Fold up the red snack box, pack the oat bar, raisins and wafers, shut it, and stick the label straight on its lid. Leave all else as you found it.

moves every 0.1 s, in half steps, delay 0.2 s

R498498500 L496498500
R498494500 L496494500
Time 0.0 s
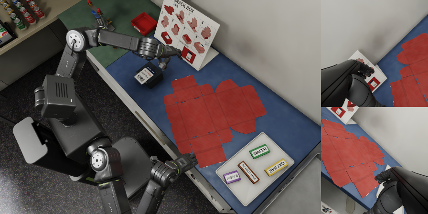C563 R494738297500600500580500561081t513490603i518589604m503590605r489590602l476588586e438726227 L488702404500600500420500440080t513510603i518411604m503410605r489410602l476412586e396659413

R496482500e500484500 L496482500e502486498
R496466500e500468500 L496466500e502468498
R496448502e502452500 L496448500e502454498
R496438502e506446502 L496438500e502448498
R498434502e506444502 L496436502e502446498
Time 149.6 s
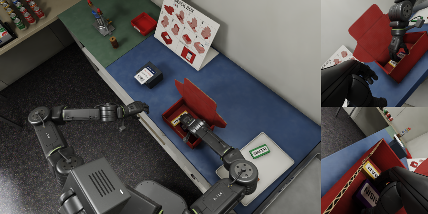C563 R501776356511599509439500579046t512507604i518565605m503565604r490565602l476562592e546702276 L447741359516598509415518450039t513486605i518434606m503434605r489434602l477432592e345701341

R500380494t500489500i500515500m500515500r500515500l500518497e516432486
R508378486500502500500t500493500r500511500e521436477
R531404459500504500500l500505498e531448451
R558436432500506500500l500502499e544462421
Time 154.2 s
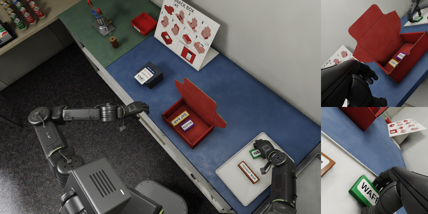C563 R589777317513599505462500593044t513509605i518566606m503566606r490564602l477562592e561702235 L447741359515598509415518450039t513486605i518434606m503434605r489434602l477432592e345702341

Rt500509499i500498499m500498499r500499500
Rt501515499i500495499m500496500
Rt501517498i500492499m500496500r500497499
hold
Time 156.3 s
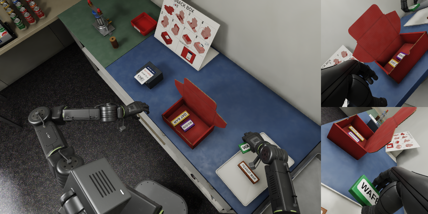C563 R567749318513599506458501591039t513512604i518563605m503563605r490562602l477559592e562688224 L447741359515598509415518450039t513486605i518434606m503434605r489434602l477432592e345702341

R359500520500488502500e503488542
R365502532500488500500
R374502554500486500500
R384502573502486502500
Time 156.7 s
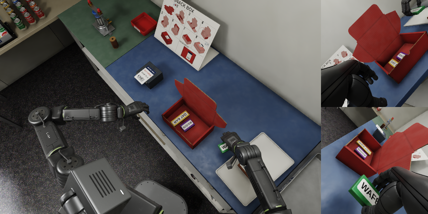C563 R544749320513599506453501588039t513512604i518563605m503563605r490562602l477559592e562687226 L447741359515598509415518450039t513486605i518434606m503434605r489434602l477432592e345702341

R391504587502484502500t499516498
R399508593502484502500e474498631
R411528588500486500500
R426554574500488500500
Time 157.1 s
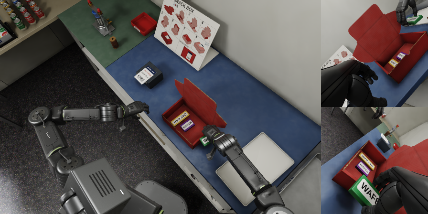C563 R525750331512599507446501584039t513512604i518563605m503563605r490563602l477559592e561686243 L447741359515598509415518450039t513486605i518434606m503434605r489434602l477432592e345702341

R451590549
R475612523
R492612506
R500596498
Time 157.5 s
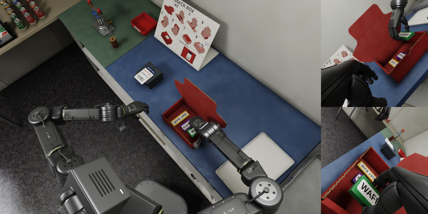C563 R511757344512599507440501580039t512511605i518563605m503563605r490563602l477559592e556689261 L447741359516598509415518450039t513486605i518434606m503434605r489434602l477432592e345702341

R502568496502500500500
R502542498
R500520498
hold
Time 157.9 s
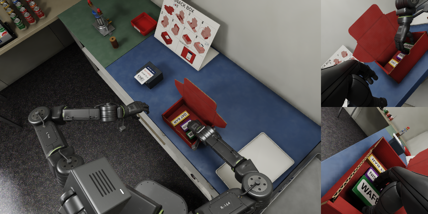C563 R510774345511599507440501580039t512511605i518563605m503563605r490563602l477559592e554699265 L447741359515598509415518450039t513486605i518434606m503434605r489434602l477432592e345702341

hold
hold
R500504500t500513498i499494499m501498499r500499500
Rt500504500i500498500m500499500e496496510
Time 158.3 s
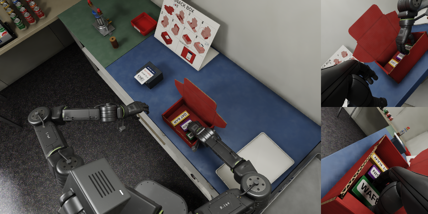C563 R510776345511599509440500580039t512511605i518562605m503562605r490562602l477559592e553700265 L447741359516598509415518450039t513486605i518434606m503434605r489434602l477432592e345702341

R498504500t500499500i500501500m500501500r500501500l500501500
R498500500t500499500i500502500m500502501r500502500l500502500
R496484504t500499500i500502500m500503501r500503500l500503500
R492462510t500499500i500503500m500505501r500503500l500503500
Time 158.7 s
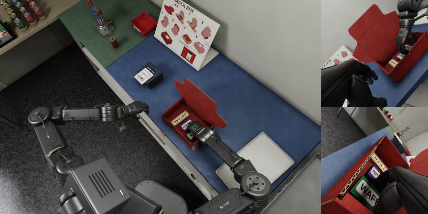C563 R510776345511599509440500580042t512508605i518563605m503562604r490563602l477560592e553700265 L447741359516598509415518450039t513486605i518434606m503434605r489434602l477432592e345702341

R483426520t500496500i500507500m500507500r500507500l500507500 L502498498
R473398523i500508500m500509500r500509500l500512500
R469378525502504500500t500498500i500506500e495438518
R469374517502510502500i500503500e496436512
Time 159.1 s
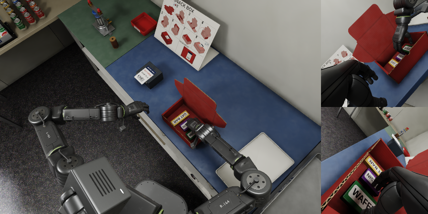C563 R509769347511599508440500580051t512505605i518569605m503569605r490569602l477566592e553697266 L447741359516598509415518450039t513486605i518434606m503434605r489434602l477432592e345702341

R478394493506522504500l500502500
R487422464508534508500t500501500 L502498498
R498448442510542508500l500501500
R504460432512546510500 L502498496500500502500
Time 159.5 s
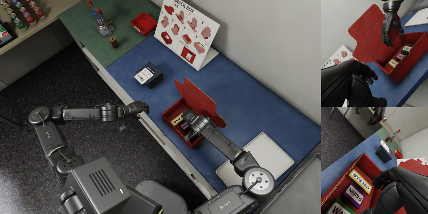C563 R504750349511599509446498584057t512504605i518573605m503574605r490574602l477575592e553687268 L447741359516598509415518450039t513486605i518434606m503434605r489434602l477432592e345702341

R506468430512548510500
R504470430512548510500
R504472432510546510500 L500500498
R504474436510544508500
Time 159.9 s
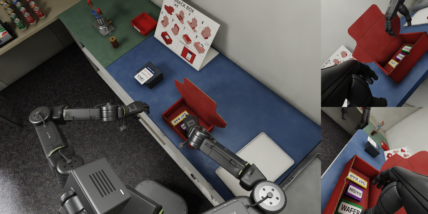C563 R504743339508599513470490595056t512505605i518573605m503574605r490574602l477575592e558687258 L448741359515598509415517450039t513486605i518434606m503434605r489434602l477432592e345702341

R503478448508536508500 L502498498
R503484462506526506500
R501490476
R500496488502506500500
